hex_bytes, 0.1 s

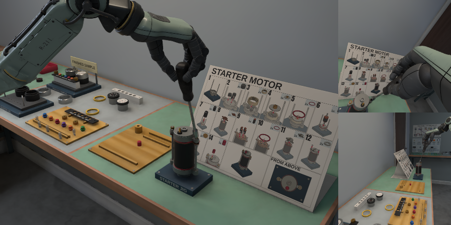R 18 247 742, 22 95 24, 92 -28 26, 18, tips 17 45 149, 27 77 150, 5 88 150, -16 63 143. Base. Camera 580, 0 42 91, 100 1 0

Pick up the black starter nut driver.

80C8178018037FB9ADF90800800800800800800800800800800800800800800800
